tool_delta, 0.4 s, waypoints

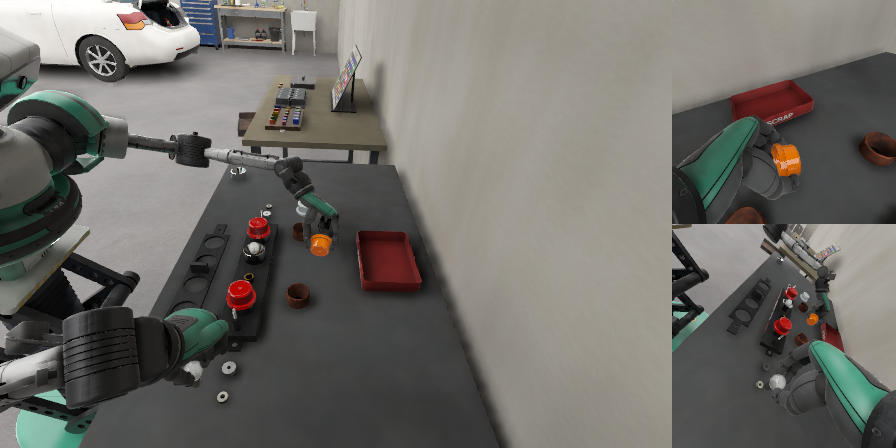R -179 454 269, 1 100 0, 13 -1 99, 15, tips 15 32 124, 23 64 126, 6 60 125, -10 43 55, -22 42 50. L -12 560 685, -5 85 -52, -99 1 11, 28, tips 15 -17 124, 15 -75 126, 6 -45 63, -10 -43 55, -22 -42 51. Base. Camera 596, 3 58 81, 100 -5 0

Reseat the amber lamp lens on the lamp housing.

R499500500500500501485t503520493i498484494m500496498r500501501l500500500 L497500505500500500485t502487498i501513497m500500500r500500500l500500500 B500499500
